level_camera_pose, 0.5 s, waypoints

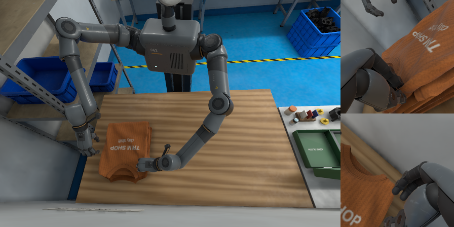R -451 763 240, -1 100 6, 5 6 -100, 41, tips 16 18 124, 26 76 125, 6 76 125, -15 76 121. L -218 884 161, -31 95 1, 95 31 1, 1, tips 16 -37 124, 24 -54 126, 6 -54 126, -13 -50 122. Base. Camera 957, -7 87 48, 100 8 0
R387691310499600506505506400041t500500500i500500500m500500500r500500500 L446721290469595501595531501001t500500500i500500500m500500500r500500500 B500500500

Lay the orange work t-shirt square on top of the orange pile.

Rt500501500r500499500 L447723291472596501596528501000t502483494i499510496m500506496r500497499
